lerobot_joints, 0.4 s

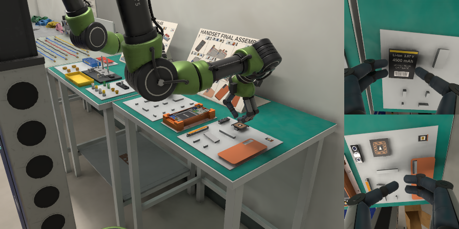R joints 10 4 93 40 -101 87, 482 -219 78, 0 0 -100, 0 -100 0, 10, tips 0 -14 130, 12 12 131, -12 13 131. L joints 15 13 72 39 -96 75, 522 269 22, 0 -1 -100, 0 -100 1, 51, tips 0 35 132, 12 -34 133, -12 -34 133. Torso joints 735. Base. Camera -229 -817 527, 54 73 -43, 80 -60 -2
{"right_j1.pos": 9.7, "right_j2.pos": 3.5, "right_j3.pos": 93.0, "right_j4.pos": 40.1, "right_j5.pos": -101.3, "right_j6.pos": 86.5, "right_grip.pos": 8, "right_thumb_x.pos": 0.0, "right_thumb_y.pos": -14.1, "right_thumb_z.pos": 129.6, "right_index_x.pos": 11.5, "right_index_y.pos": 12.4, "right_index_z.pos": 131.2, "right_middle_x.pos": -11.5, "right_middle_y.pos": 13.0, "right_middle_z.pos": 130.8, "left_j1.pos": 15.4, "left_j2.pos": 12.8, "left_j3.pos": 71.9, "left_j4.pos": 39.2, "left_j5.pos": -95.8, "left_j6.pos": 74.7, "left_grip.pos": 41, "left_thumb_x.pos": 0.0, "left_thumb_y.pos": 34.6, "left_thumb_z.pos": 131.8, "left_index_x.pos": 11.5, "left_index_y.pos": -33.9, "left_index_z.pos": 132.8, "left_middle_x.pos": -11.5, "left_middle_y.pos": -33.5, "left_middle_z.pos": 132.9, "t1.pos": 734.7, "forward.pos": 0.0, "left.pos": 0.0, "turn_left.pos": 0.0}

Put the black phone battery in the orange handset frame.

{"right_j1.pos": 9.7, "right_j2.pos": 3.5, "right_j3.pos": 93.0, "right_j4.pos": 40.1, "right_j5.pos": -101.2, "right_j6.pos": 86.5, "right_grip.pos": 7, "right_thumb_x.pos": 0.0, "right_thumb_y.pos": -14.2, "right_thumb_z.pos": 129.5, "right_index_x.pos": 11.5, "right_index_y.pos": 11.7, "right_index_z.pos": 130.4, "right_middle_x.pos": -11.5, "right_middle_y.pos": 12.7, "right_middle_z.pos": 130.7, "left_j1.pos": 15.4, "left_j2.pos": 13.0, "left_j3.pos": 70.5, "left_j4.pos": 39.2, "left_j5.pos": -95.0, "left_j6.pos": 74.0, "left_grip.pos": 41, "left_thumb_x.pos": 0.0, "left_thumb_y.pos": 34.9, "left_thumb_z.pos": 131.3, "left_index_x.pos": 11.5, "left_index_y.pos": -34.0, "left_index_z.pos": 132.7, "left_middle_x.pos": -11.5, "left_middle_y.pos": -33.6, "left_middle_z.pos": 132.8, "t1.pos": 734.7, "forward.pos": 0.0, "left.pos": 0.0, "turn_left.pos": 0.0}
